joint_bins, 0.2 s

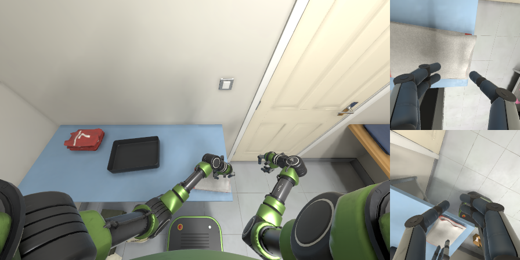R joints 41 -3 100 -135 80 -73, 445 -414 982, 13 5 -99, -86 -50 -14, 19, tips 0 -19 145, 12 17 146, -12 17 147. L joints -44 10 76 40 -59 117, 395 -178 927, -1 -11 -99, -6 -99 11, 54, tips 0 36 145, 12 -35 147, -12 -35 146. Torso joints 824. Base. Head 0 54. Camera 106 -2 1820, 59 0 -81, 0 -100 0

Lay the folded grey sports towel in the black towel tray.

128 128 128 128 128 128 37 128 128 128 128 128 128 128 128 128 146 115 142 145 119 109 108 128 128 128 128 128 128 128 128 128 128 128 128 128 128 128
